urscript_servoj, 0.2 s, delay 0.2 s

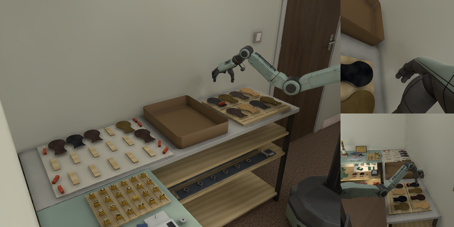R joints 63 55 71 -5 -82 -27, 415 -728 161, -25 -30 -92, 71 -71 4, 99, tips 20 -3 149, 31 115 150, 8 115 150, -13 49 79. Torso joints 513. Base. Camera 1746 673 879, -48 -75 -45, -84 55 -2
servoj([1.1082, 0.9633, 1.2339, -0.0933, -1.4264, -0.4723])
rq_move(36)
set_thumb([0.020, -0.003, 0.149])
set_index([0.031, 0.115, 0.150])
set_middle([0.008, 0.115, 0.150])
set_ring([-0.013, 0.049, 0.079])
set_torso([0.513])
set_base([0.000, 0.000, 0.0000])

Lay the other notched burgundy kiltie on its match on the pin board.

servoj([1.1077, 0.9640, 1.2319, -0.0938, -1.4251, -0.4722])
set_thumb([0.019, -0.003, 0.149])
set_middle([0.008, 0.116, 0.150])
set_base([0.025, 0.000, 0.0003])
